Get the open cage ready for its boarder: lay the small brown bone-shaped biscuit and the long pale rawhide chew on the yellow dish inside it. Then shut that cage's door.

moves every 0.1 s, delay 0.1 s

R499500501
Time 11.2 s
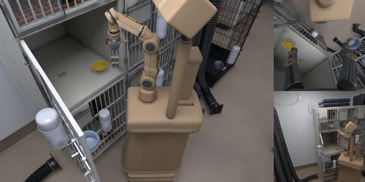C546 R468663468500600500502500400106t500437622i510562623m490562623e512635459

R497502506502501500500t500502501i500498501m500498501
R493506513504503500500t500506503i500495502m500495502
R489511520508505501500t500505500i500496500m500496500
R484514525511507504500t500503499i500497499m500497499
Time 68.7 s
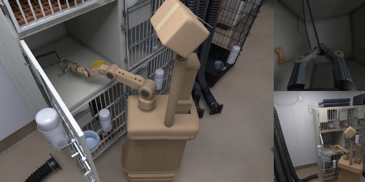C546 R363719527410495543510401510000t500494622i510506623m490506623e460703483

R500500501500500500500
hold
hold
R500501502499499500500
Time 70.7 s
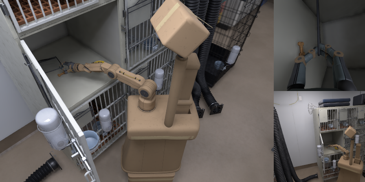C546 R365732529409527532481406528000t500492623i510505622m490505622e462704487

R501501501498499496500
R500501500498499496500
R500502500499499496500e500504501
R500502501499499497500t500522488i500482489m500484491
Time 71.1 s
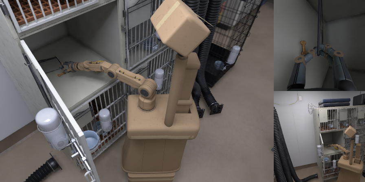C546 R365733529411533530476408529000t500492623i510504622m490504622e461705487

hold
hold
hold
R501500500499500499500
R502499499499500498500
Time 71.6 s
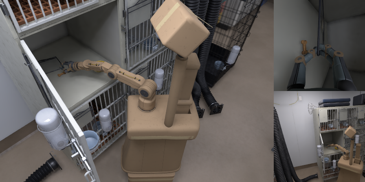C546 R365733529411534530474408530000t500492623i510504622m490504622e462705487

R504498497499500497500
R506496495498499496500
R507495495498499496500
R507496496498499496500
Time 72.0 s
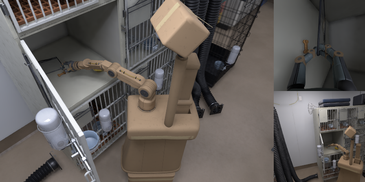C546 R367732528412539528470410532000t500492623i510504622m490504622e463699486

R507496495498499495500t500523487
R508496495497500495500
R507496495497500496500
R507496495498499496500
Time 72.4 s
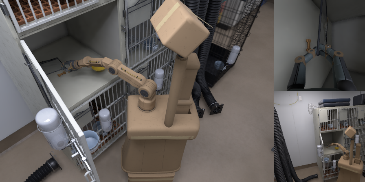C546 R370730525415546526464414535000t500492623i510504621m490504622e464693485

R505497497499499496500
R503498499t500523486i500483490m500485492
R502500499499500499500
hold
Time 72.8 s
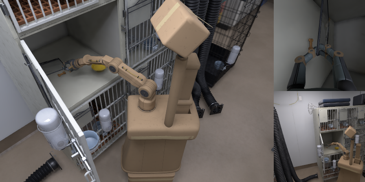C546 R372729524417550525460416536000t500492623i510504621m490504622e465690485

hold
hold
R500500501501500501500
R499500500501500502500
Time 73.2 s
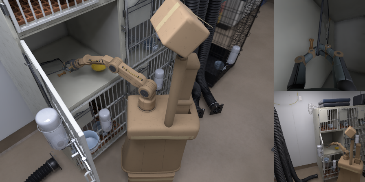C546 R372729524417549525461415536000t500492623i510504621m490504622e465690485

R499499499501500503500t500524485i500484491
R500499500502501504500
R500500501502501504500
R500501501502501503500
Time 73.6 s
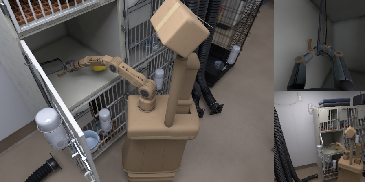C546 R372729524414544527466412534000t500492623i510504622m490505622e465689484

R500501500502500503500
R501500500502500504500
R501500500502501504500
R500500500502501505500
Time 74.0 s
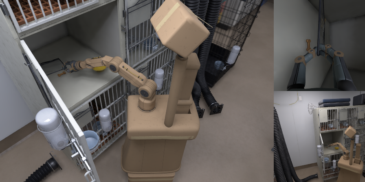C546 R372729524413539529470410532000t500492623i510504622m490505622e466688484

R499500500503501507500
R500500501505502509500
R500500502506503510500
R500500502506503511500
